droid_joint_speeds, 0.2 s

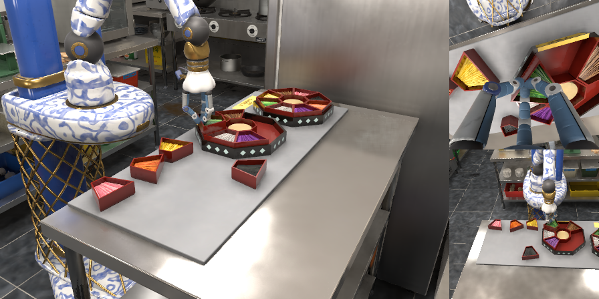R joints -33 20 -24 126 16 35 -47, 420 75 89, 3 2 -100, 72 69 3, 0, tips 0 -8 145, 5 4 146, -5 4 146. Torso joints 532. Base. Camera 1044 -851 549, -45 77 -45, 86 51 0

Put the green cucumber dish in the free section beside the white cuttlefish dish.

[0.04, 0.06, 0.04, 0.02, 0.05, -0.07, -0.05, 0.70, 0.000, 0.000, 0.000, 0.000, 0.000, 0.000, 0.000, 0.000, 0.000, 0.000, 0.000, 0.000, 0.00]
